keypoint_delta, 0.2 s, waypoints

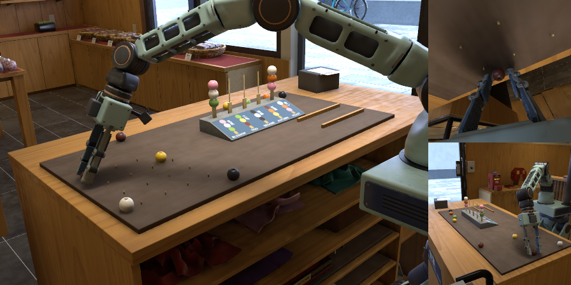R -318 426 985, -43 87 -22, 45 0 -89, 41. Base. Camera 468, -2 35 94, 100 5 0

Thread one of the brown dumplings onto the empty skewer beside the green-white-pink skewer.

R500502500 B500500500
